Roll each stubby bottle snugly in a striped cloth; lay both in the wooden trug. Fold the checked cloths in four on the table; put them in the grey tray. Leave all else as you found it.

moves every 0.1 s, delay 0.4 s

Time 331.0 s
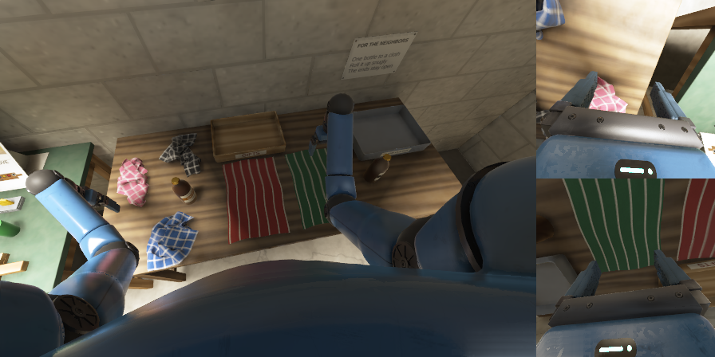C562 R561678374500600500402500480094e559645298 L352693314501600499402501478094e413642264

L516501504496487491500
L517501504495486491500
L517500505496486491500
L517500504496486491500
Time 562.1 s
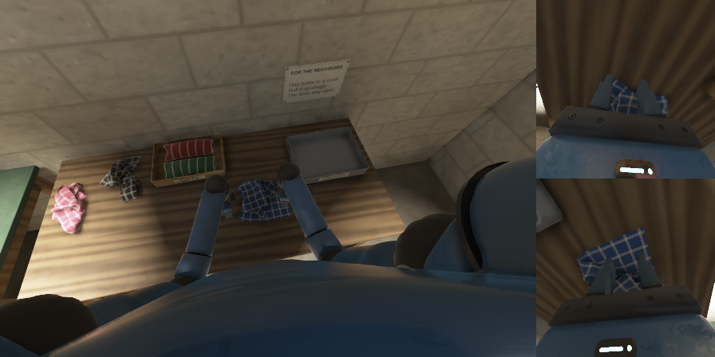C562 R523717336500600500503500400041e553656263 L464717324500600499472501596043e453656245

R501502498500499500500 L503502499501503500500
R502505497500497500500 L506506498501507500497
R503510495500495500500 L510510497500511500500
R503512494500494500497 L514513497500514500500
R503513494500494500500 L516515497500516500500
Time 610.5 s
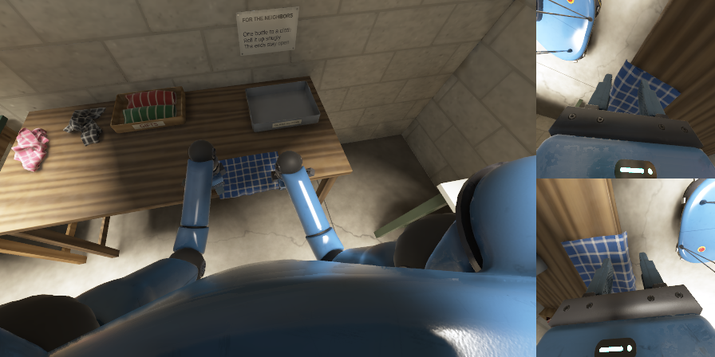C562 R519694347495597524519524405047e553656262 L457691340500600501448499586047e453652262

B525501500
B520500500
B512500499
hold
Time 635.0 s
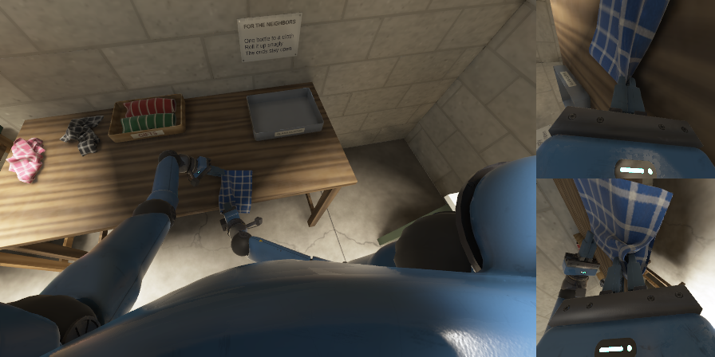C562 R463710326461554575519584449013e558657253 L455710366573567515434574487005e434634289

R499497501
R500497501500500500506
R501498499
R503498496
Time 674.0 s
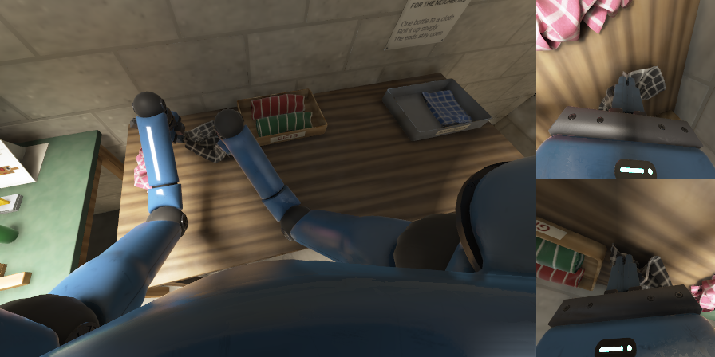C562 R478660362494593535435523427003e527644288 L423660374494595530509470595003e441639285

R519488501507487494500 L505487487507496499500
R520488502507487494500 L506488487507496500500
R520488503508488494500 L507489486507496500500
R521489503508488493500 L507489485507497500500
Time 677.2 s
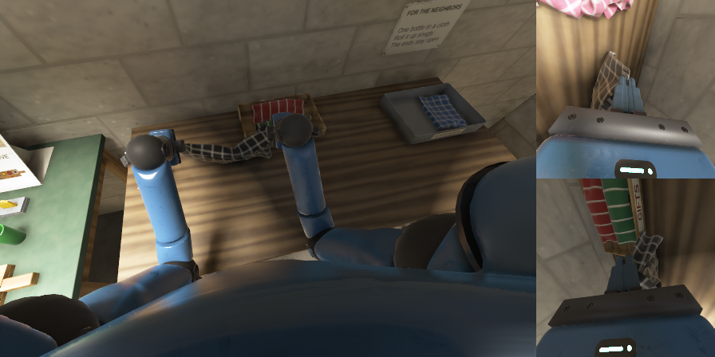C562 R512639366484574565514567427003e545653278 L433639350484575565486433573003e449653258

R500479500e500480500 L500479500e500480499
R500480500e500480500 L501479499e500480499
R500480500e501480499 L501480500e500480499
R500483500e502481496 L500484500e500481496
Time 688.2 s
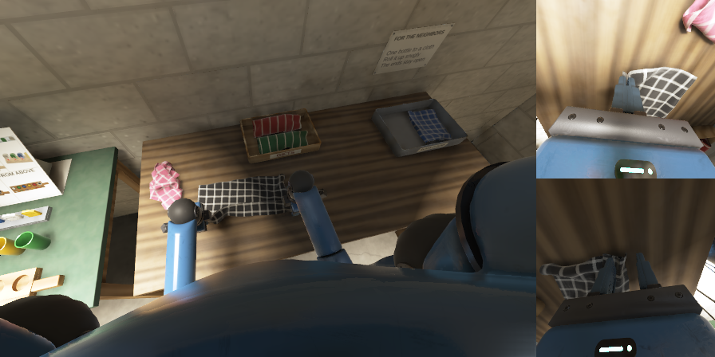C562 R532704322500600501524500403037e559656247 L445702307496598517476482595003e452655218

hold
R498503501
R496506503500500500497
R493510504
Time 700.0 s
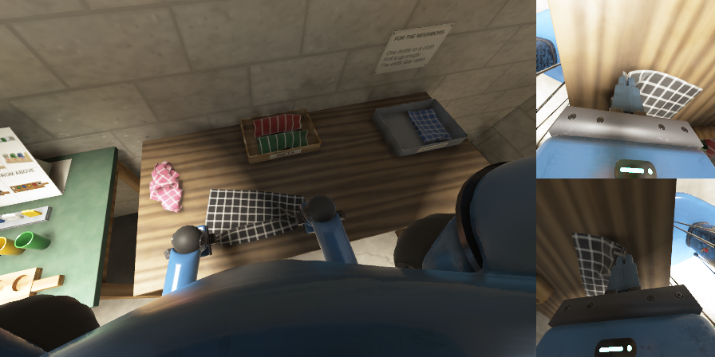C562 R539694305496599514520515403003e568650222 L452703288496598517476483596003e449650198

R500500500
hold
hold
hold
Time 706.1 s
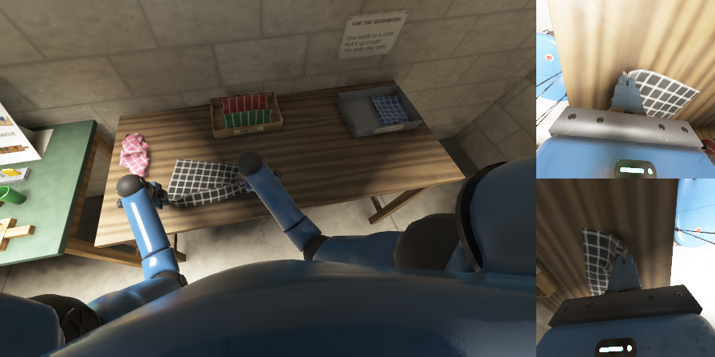C562 R491692341497598517516518403003e543654271 L402703327497598517480482596003e443655248

hold
L500503499498500500500
L500506498496500499500
L501510498494501499500
L501514497493501499500
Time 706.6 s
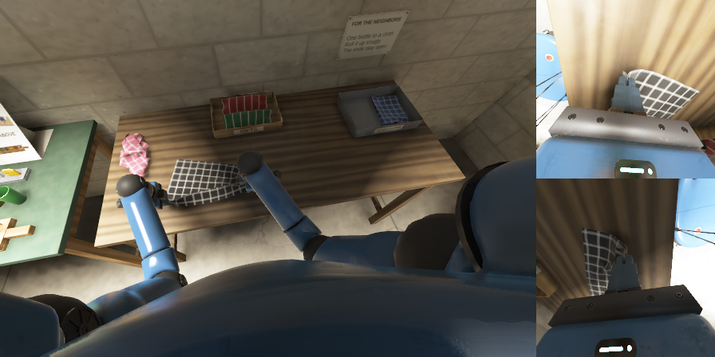C562 R491692341497598517516518403003e542654271 L402703327497598517480482596003e443655248

L501514496492500499500
L502513495492500499510
L502510495495501499506
L501506495497501499516
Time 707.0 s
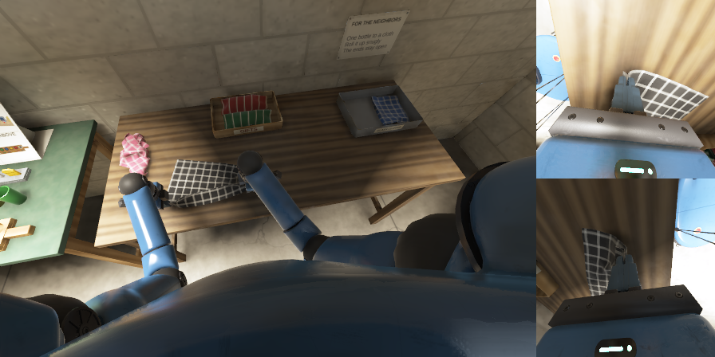C562 R491692341497598517516518403003e542654271 L403707326498599510480489597003e442654250

L501503494
L502501494499500500526
L501500494
L501499495500500500516
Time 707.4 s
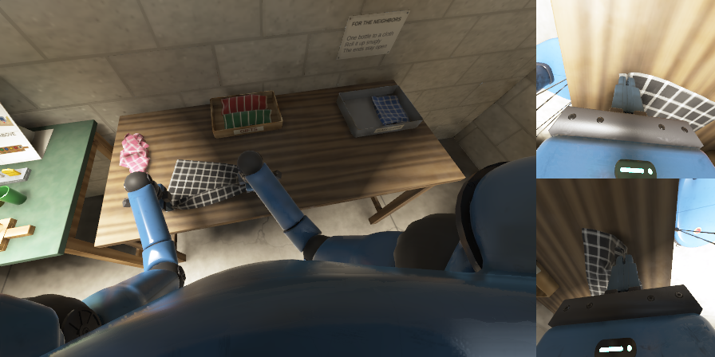C562 R491692341497598517516518403003e543654271 L403712324500600501481499598003e440654253

L501498495
L501496495
L501491496
L501485498
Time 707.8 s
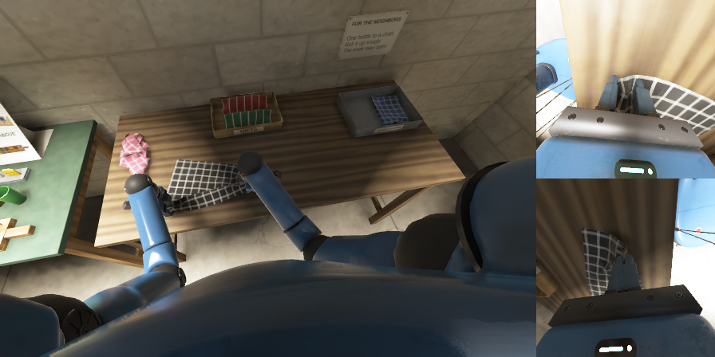C562 R491692341497598517516518403003e543654271 L404713322500600500481500598035e441654252

L500481499
L500480500
L500484500
L500489500
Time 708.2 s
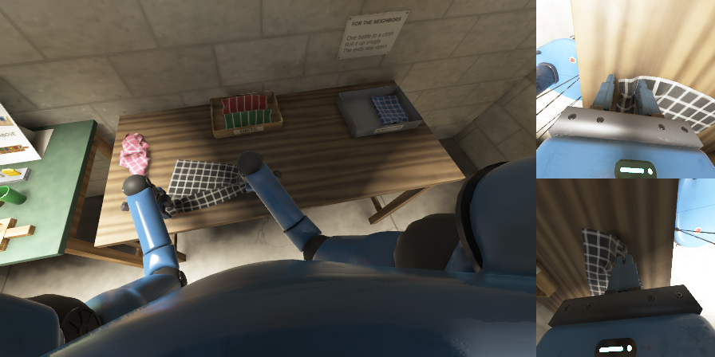C562 R491692341497598517516518403003e543654271 L404710320500600500481500598039e442654250

hold
hold
L500500500
hold
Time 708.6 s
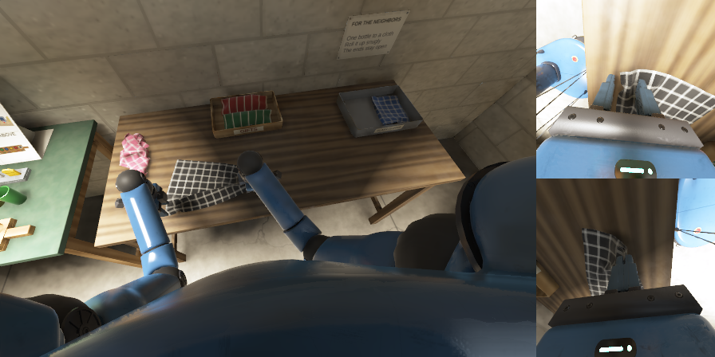C562 R491692341497598517516518403003e542654271 L404702320500600500481500598039e442654250

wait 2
R500500499501500500500 L504499502
R500501498503499501500 L510498505501500500496
R501502496505498502500 L518497510
R501502495507497502500 L526497514502500501493
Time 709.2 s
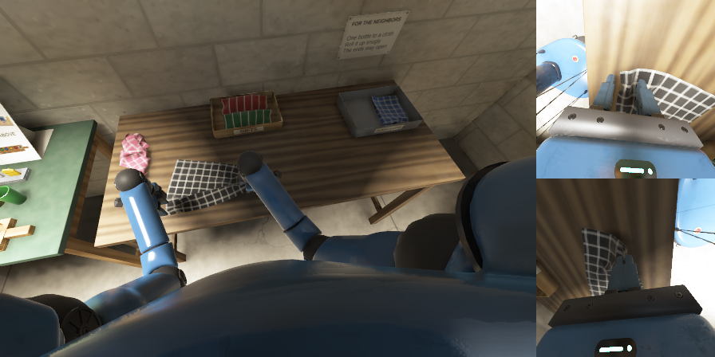C562 R491692341497598517516518403003e543654271 L404701320500600500481500598039e441654251

R501503494509497502500 L533496518502500501495
R502503493510497503500 L537496520502500500493
R501503492510496503500 L538496521503500500494
R501503492510496503500 L539496521503500500494
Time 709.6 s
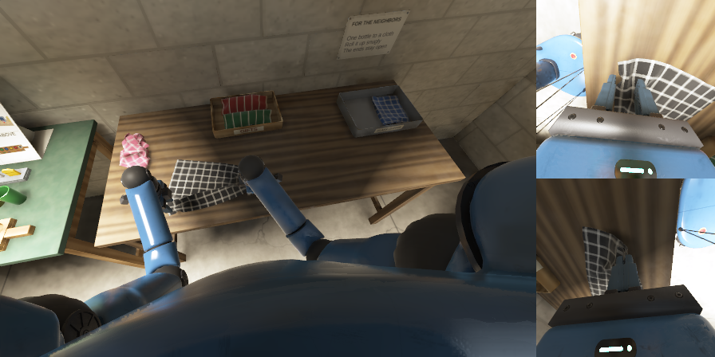C562 R491693339495597522518523404003e545654268 L410701324500600501481499598032e443654251

R501503492510496503500 L538495521503500500500
R501503493510497503500 L537496521502500500496
R501504494509497502500 L537498520502500500500
R501504494508497502500 L537499519502501500497
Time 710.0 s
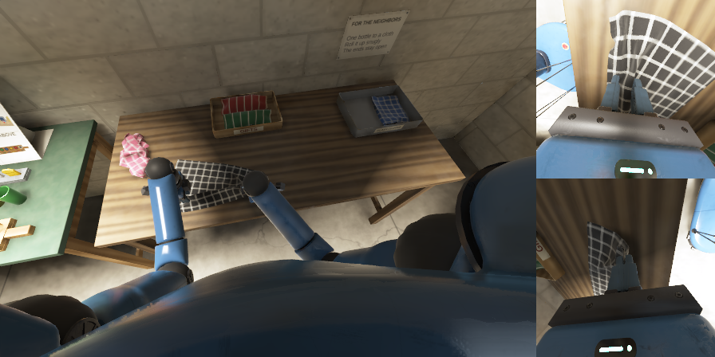C562 R491694336489593536522538410003e551656260 L426699333499600505481495598019e446654253

R500503496506498502500 L536501518
R500502497504498502500 L535504517500501499500
R500502497504498502500 L534505516499502499500
R500502498504498501500 L534506515499502500497
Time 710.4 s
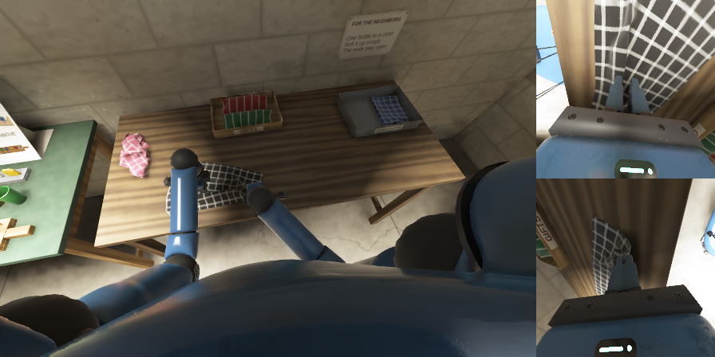C562 R492696333484586549525551418003e559657252 L443698342498600508481492598012e449653258

R500502498503499501500 L534506516500502500500
R500502497503499501500 L534505516
R500503497503499501500 L534505515499502499500
R500503497503498502500 L534505515
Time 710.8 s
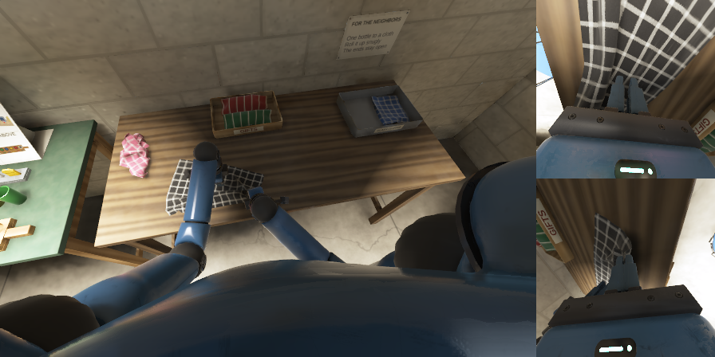C562 R492697332480582554525558422003e563656248 L459700349498600507484493598007e453651265

R501502498503498502500 L535505516500502500500
R501502498503499501500 L534506515500502500497
R500502498503499501500 L531506514
R500502498503499501500 L527506513499501500500
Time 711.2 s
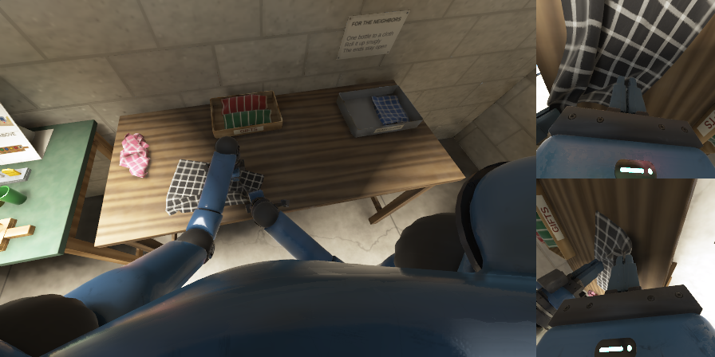C562 R492698331477579557526561425003e566656246 L474702357499600506486494599007e459647273

R500501498502499501500 L520508509
R500501499 L512510505500501499500
R500500499501500500500 L505511502
L501511501500500499500
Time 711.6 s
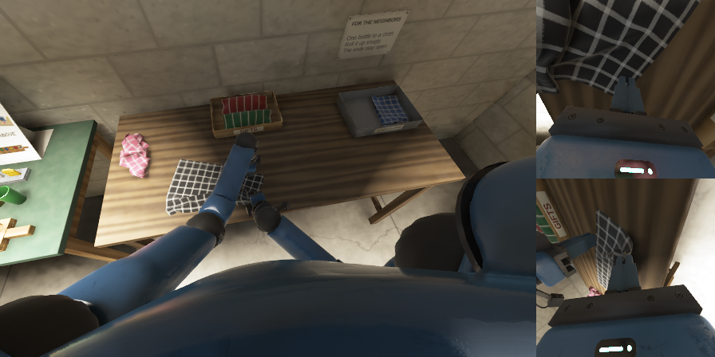C562 R492699330475576560526565429003e568655244 L488705363499600505488494599000e466640282

L500511500499500500500
R500500500 L500510500
L500507500
L500504500
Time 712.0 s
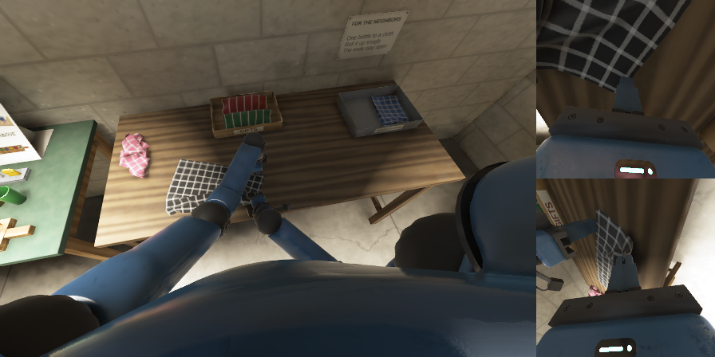C562 R492699329474574562526567430003e570655243 L493710365499600505489495599000e469635288

hold
hold
hold
hold
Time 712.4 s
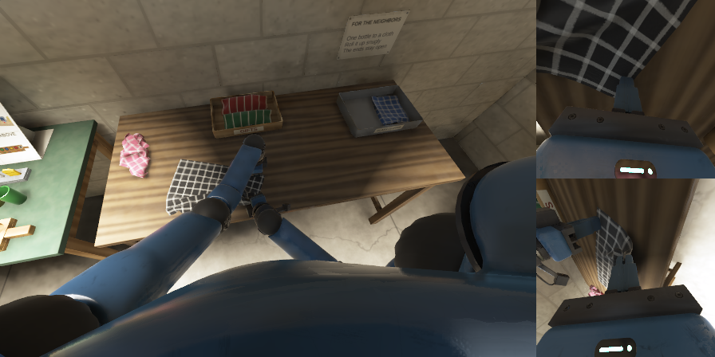C562 R492699330474574562526567430003e570655244 L493713366499600504489496599000e470634290

R500500501
R499500502
hold
R500500501
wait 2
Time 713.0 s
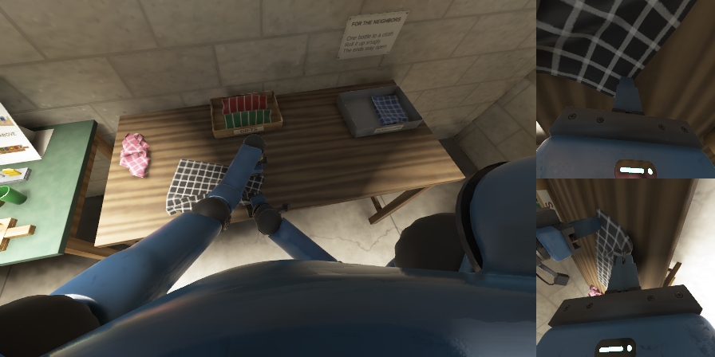C562 R492699330474574562526567430003e570655244 L493713366499600504489496599000e470633291

R500500499500500500505
R501500497501500500500
R501501494502501501500
R501501492503501502500
R502501491503501502500
R502501491503502501500
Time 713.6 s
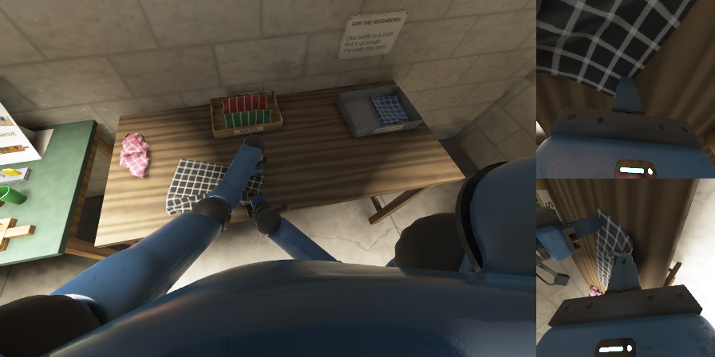C562 R492699330474574562526567430003e570655244 L493713366499600504489496599000e470633291

R501501492
R501501494501501501500
R501501495501500501500
R500501495501500500500
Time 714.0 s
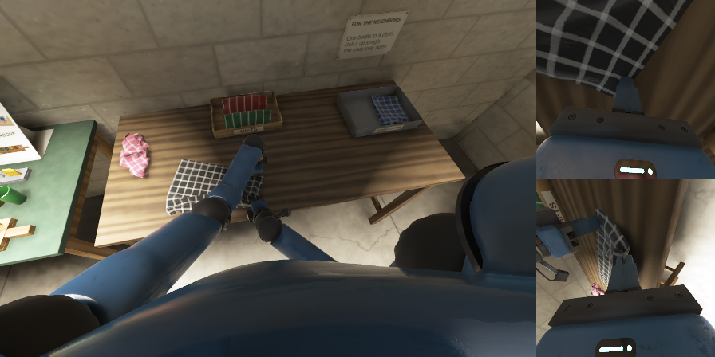C562 R492700326473571565523570433003e574654243 L493713366499600504489496599000e470633291

R500500496
R501501496501500500500
R501501496
R500501496
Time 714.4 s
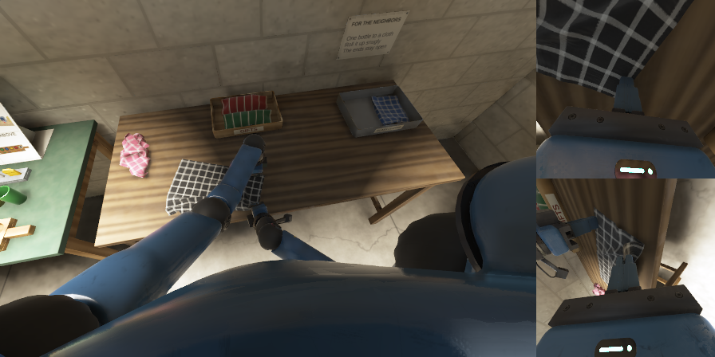C562 R493700323473569567522572434003e577654242 L493713366499600504489496599000e470633291

R500500495
R501501495501500501500
R501501496
R501501496
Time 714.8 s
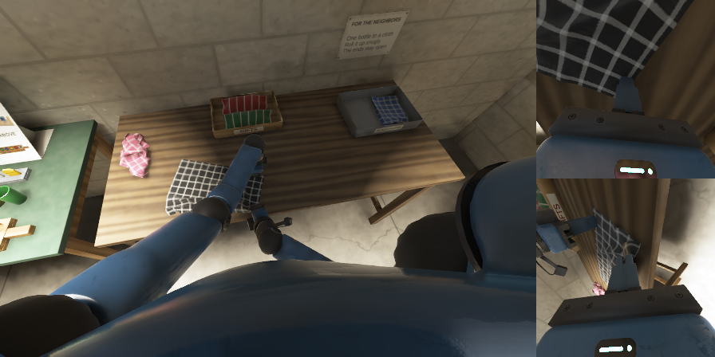C562 R493700321474568568522573435003e578653242 L493713366499600504489496599000e470633291

R500500497
R500500498
hold
hold
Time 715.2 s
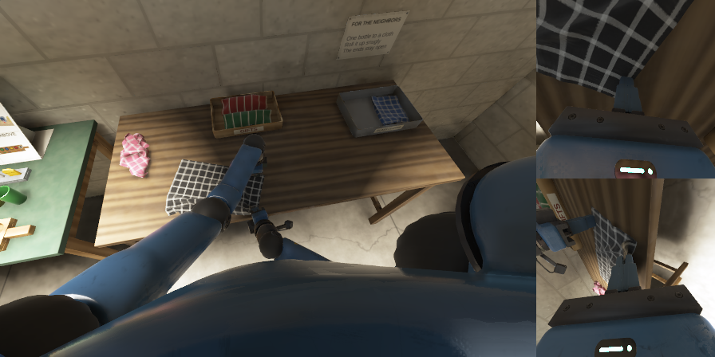C562 R493701318473567569521574436003e580653242 L493713366499600504489496599000e470633291

hold
hold
R500499500501500500504
R500497499
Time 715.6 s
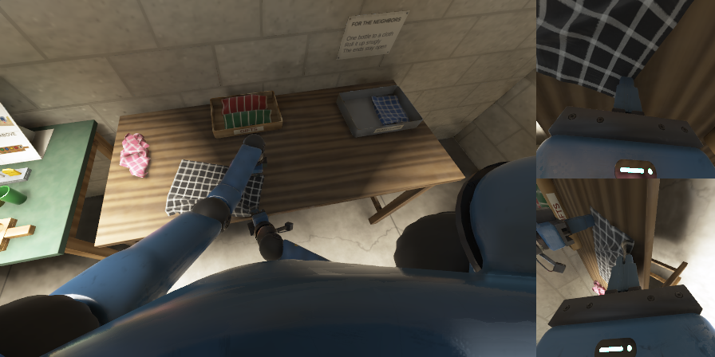C562 R493701317473567569521574436003e581653243 L493713366499600504489496599000e470633291

R500494499
R500492498
R500491497
R500490497
R501490497
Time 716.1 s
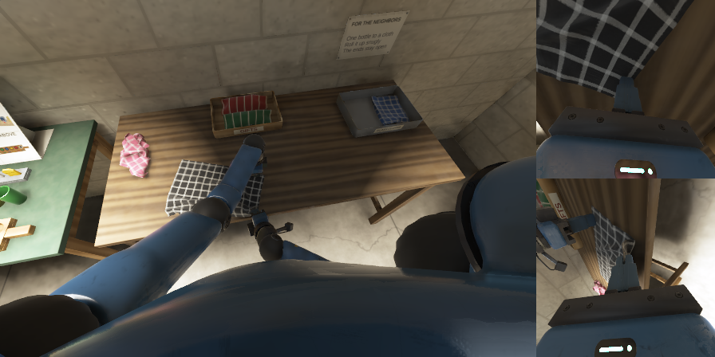C562 R493700317473567570521575437003e581653243 L493713366499600504489496599000e470633291

R501491498
R500491498
R500490497
R500490497
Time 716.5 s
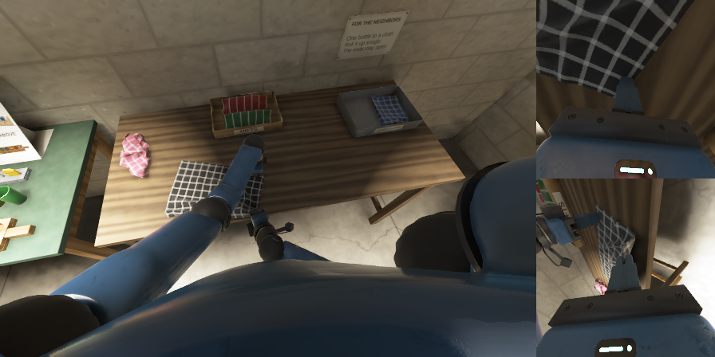C562 R493695315473567569521574437003e582652243 L493713366499600504489496599000e470633291

R500490498
R500490498
R500492498
R500494498
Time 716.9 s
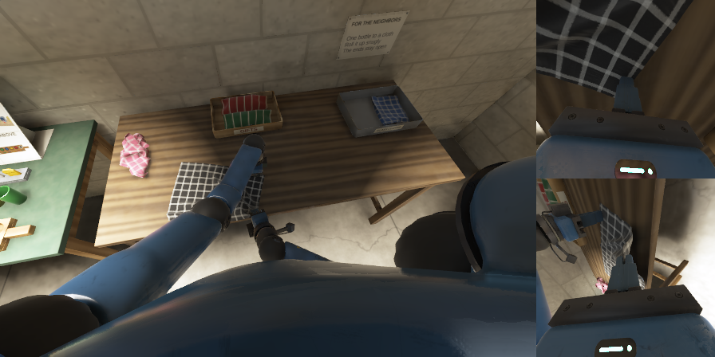C562 R494691314473567569521574437003e584652243 L493713366499600504489496599000e470633291

R500496499
hold
R500499501
hold
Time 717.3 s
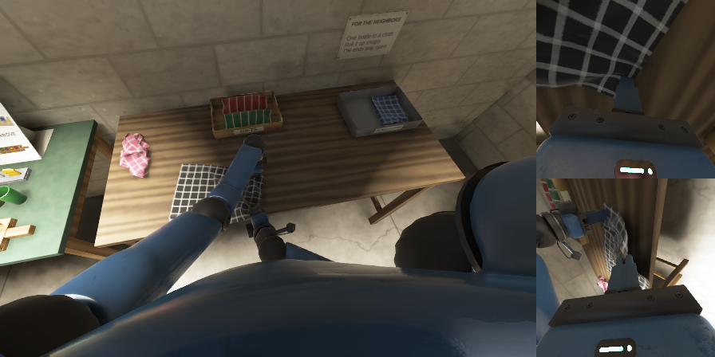C562 R494687312473567569521574437003e584652244 L493713366499600504489496599000e470633291

hold
L499502499
L499499499500500500506
L498493499
L497487498501500500508
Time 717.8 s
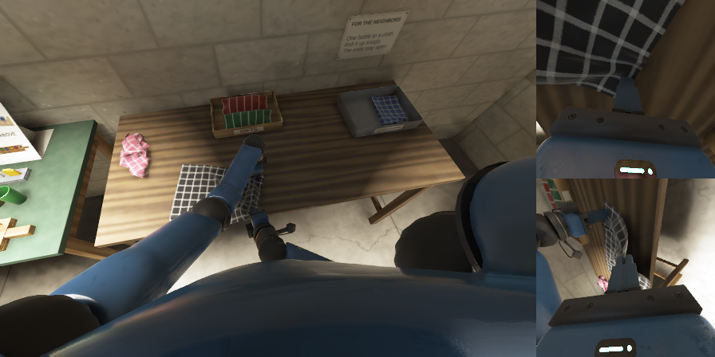C562 R494686312473567570521574437003e584652244 L493713366499600504489496599000e470633291

L495483497
R500500500499500500500 L492482496501500500504
R500502501498501500500 L486483494
R500503502498502499500 L479487491500499500505
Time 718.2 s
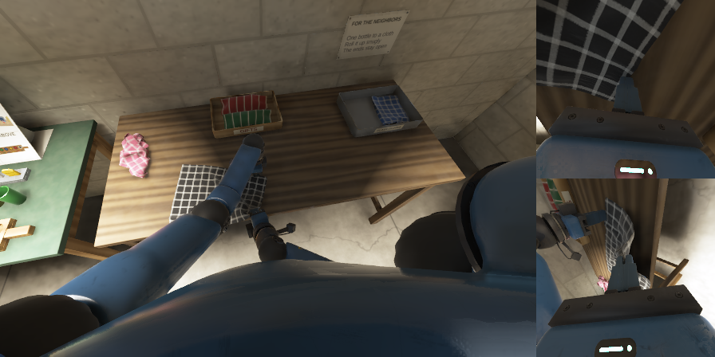C562 R494686312473567569521574436003e584652243 L493711365499600504489496599000e469635289

R501504503497503499500 L471490488500498500500
R501504503496504499500 L464492485500498500505
R501505503496504499500 L461493483500498500500
R502505504496504498500 L461493482499498500505
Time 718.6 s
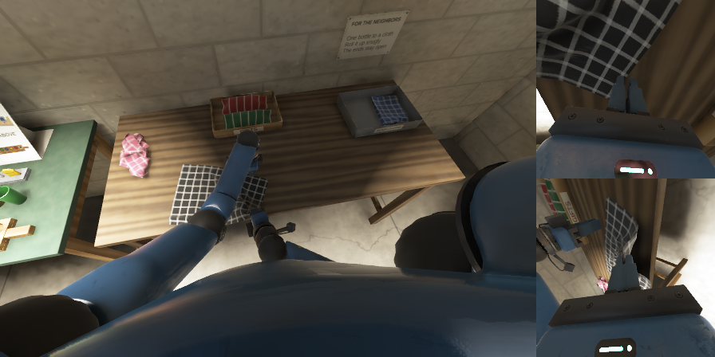C562 R494687312474568568520573435003e584652244 L488703363499600505489495599014e466639284

R502505504496503498500 L461494482
R502505504495504499500 L460494483500498501505
R501505504496504499500 L461494483500498501500
R501505504496504499500 L461494483500498500504
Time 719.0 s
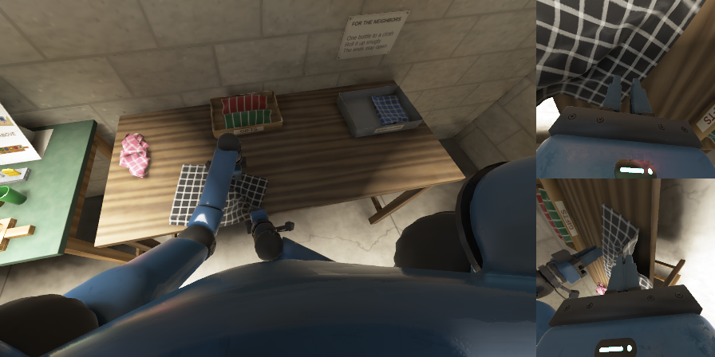C562 R494689314479572566518569430003e580653244 L472700356500600506486494599024e459645275

R502505504496504499500 L461494483500498500500
R502505504495503498500 L461495483499498500500
R501505503495502499500 L463497482499498500500
R501505504496502499500 L465499482499498500500
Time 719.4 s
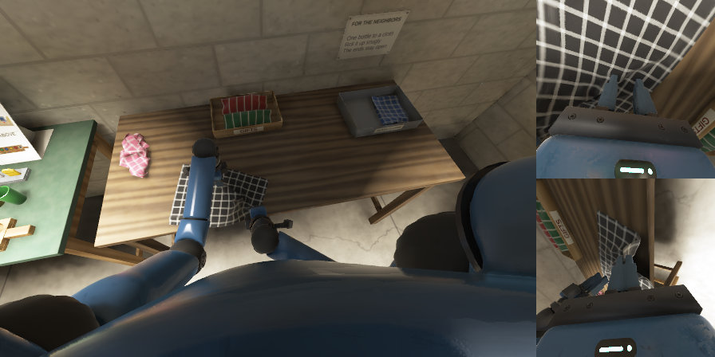C562 R495691316484577562515564424003e576654244 L454697348499600506484494598033e453650267

R501505504497501499500 L468502481499497501500
R501504504496500499500 L469504481499497501503
R501504503496500499500 L470505480498498500500
R500504503496500499500 L470505481498498500500
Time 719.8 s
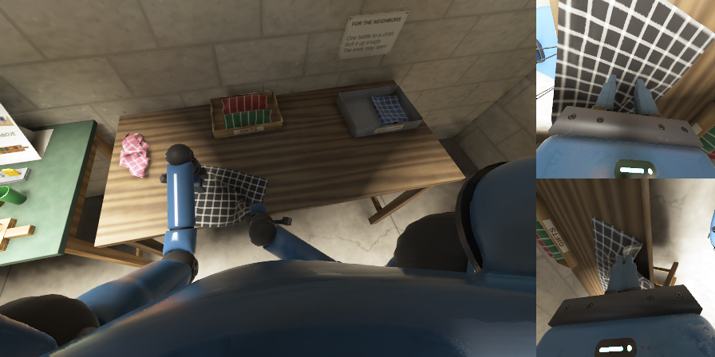C562 R496693317488582557513558419003e572655245 L437695340500600505480495598033e448652260

R500505504496500500500 L469505481498498500500
R501505504497500500500 L470504481499498500500
R501504503497500499500 L473504483499498500500
R500503503497500499500 L477503485499498500500
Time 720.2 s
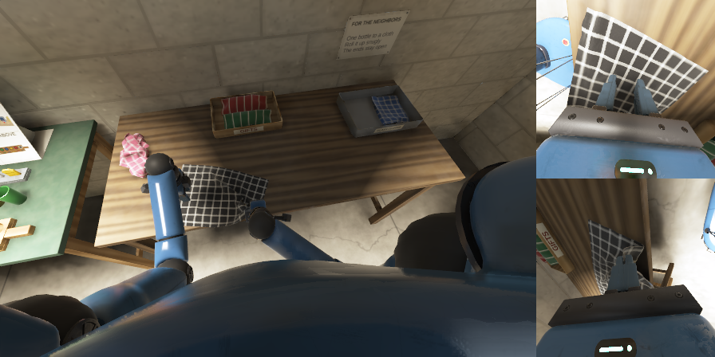C562 R496696319490585552513553416003e569655246 L423697332500600503477497597033e445654255

R500502502 L484502490499498500500
R501501501499500500500 L491502494
R501501500 L496501497
hold
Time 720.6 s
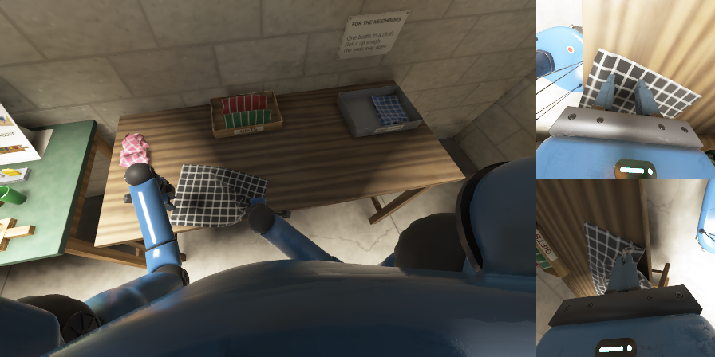C562 R496698321490587547514548414003e567656247 L411699324500600501474499596036e443654251

hold
hold
hold
hold
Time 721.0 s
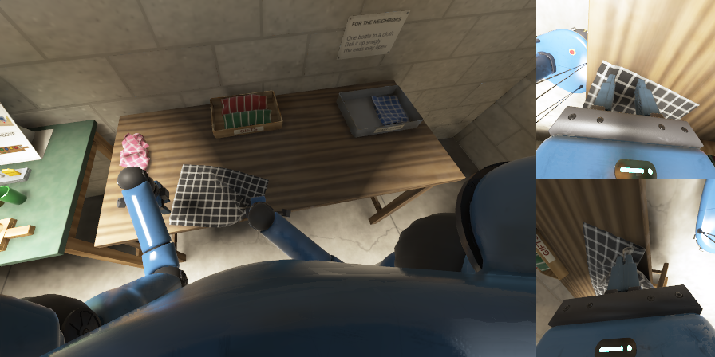C562 R496698321490588546514547413003e566656247 L407699321500600500472500596036e442654250

R500499499 L499499501
hold
L500500500
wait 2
L501503497500503500500
L502506495500506500500
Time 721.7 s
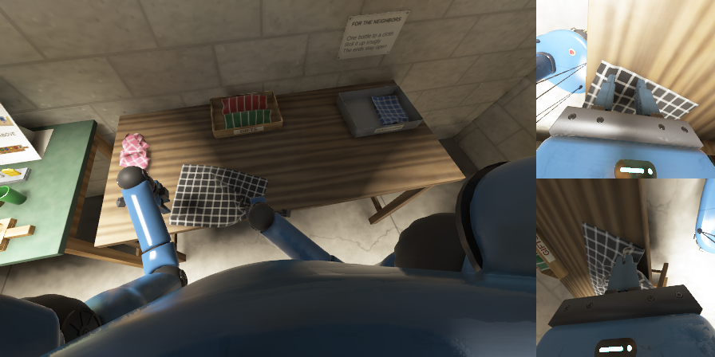C562 R496698321490588546514547413003e566656247 L407699321500600500472500596036e442654251

L504510492500509500500
L506514489500513500500
L506516487500514500500
L505515488500513500500
L504514492500509500500
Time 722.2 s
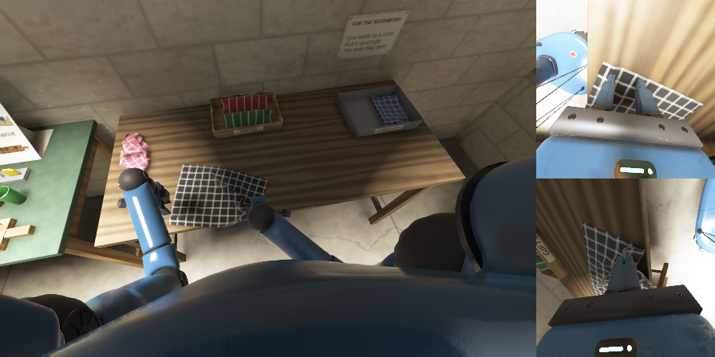C562 R496698321490588546514547413003e566656247 L407701320500600500477500597036e443655249

L502512496500505500500
L501511498500503500500
L500509499
L500506500
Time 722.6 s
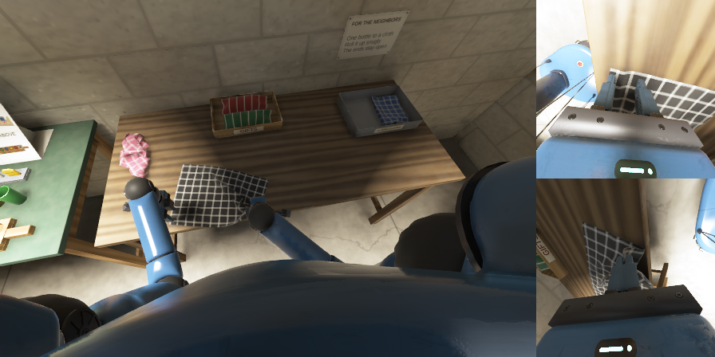C562 R496698321490588546514547413003e566656247 L410708315500600500497500600036e445656244

L500504500
L500503500500500500497
hold
hold
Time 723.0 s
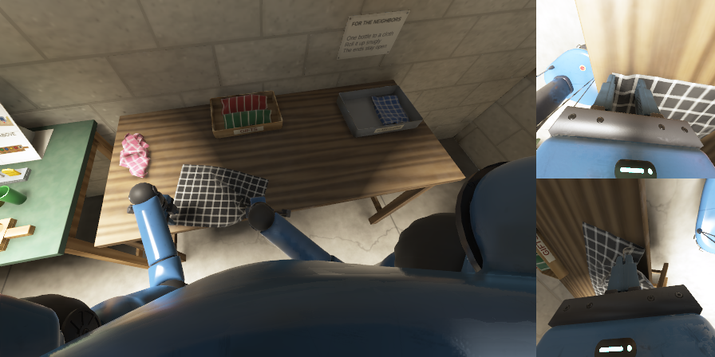C562 R496698321490588546514547413003e566656247 L410713314500600500502500600036e446656243

L500503500500500500494
hold
R499500500
hold
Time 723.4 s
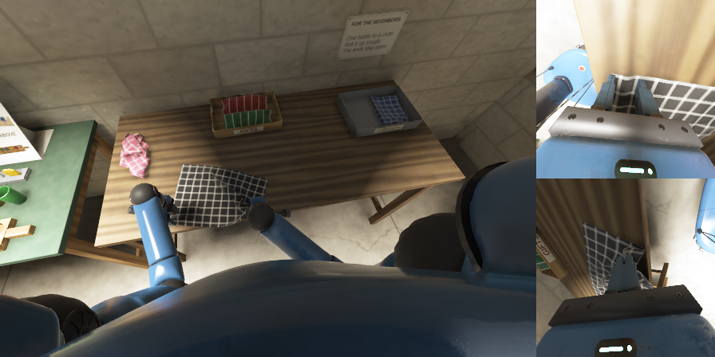C562 R496698321490588546514547413003e566656248 L410713314500600500502500600036e446656243

L500503500500499500494
L501503502
L501503503500500500494
L500503504
L500503504500500500494
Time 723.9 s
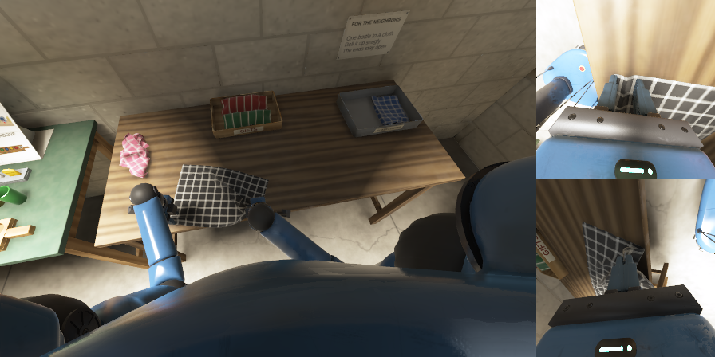C562 R496698321490588546514547413003e566656248 L410713314500600500502500600030e446656243

L500503504
L500503503500500500495
L500503504
L500503504500500499497
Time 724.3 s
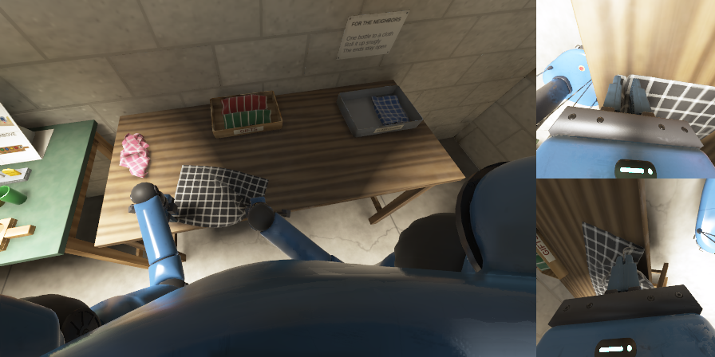C562 R496698321490588546514547413003e566656248 L410713315500600500502500600019e446656244

L500503504
L500503504500500500497
L500503504
L500503503
